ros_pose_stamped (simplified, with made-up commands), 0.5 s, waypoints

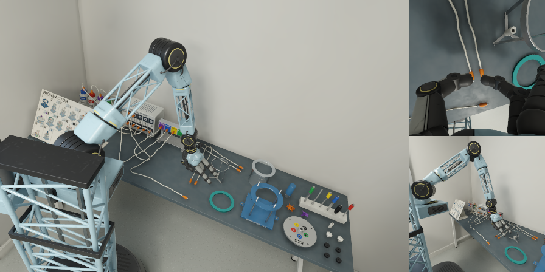R 502 -412 874, 8 -24 -97, -42 -89 19, 14, tips 0 -20 157, 30 125 157, 0 17 160, -30 122 159. Base. Camera -588 -432 2015, 78 1 -62, 15 -97 17
pose: {position: {x: 0.5019, y: -0.4119, z: 0.8739}, orientation: {x: 0.970, y: -0.208, z: 0.063, w: 0.109}}
gripper: {position: 0.0140}
thumb: {thumb_x: 0.0000, thumb_y: -0.0199, thumb_z: 0.1574}
index: {index_x: 0.0303, index_y: 0.1247, index_z: 0.1567}
middle: {middle_x: 0.0000, middle_y: 0.0174, middle_z: 0.1602}
ring: {ring_x: -0.0303, ring_y: 0.1225, ring_z: 0.1590}
base: {forward: 0.0000, left: 0.0000, turn_left: 0.000}

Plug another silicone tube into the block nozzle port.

pose: {position: {x: 0.5012, y: -0.4085, z: 0.8111}, orientation: {x: 0.970, y: -0.207, z: 0.063, w: 0.109}}
gripper: {position: 0.0138}
thumb: {thumb_x: 0.0000, thumb_y: -0.0197, thumb_z: 0.1574}
index: {index_x: 0.0303, index_y: 0.1242, index_z: 0.1573}
middle: {middle_x: 0.0000, middle_y: 0.0163, middle_z: 0.1602}
ring: {ring_x: -0.0303, ring_y: 0.1257, ring_z: 0.1559}
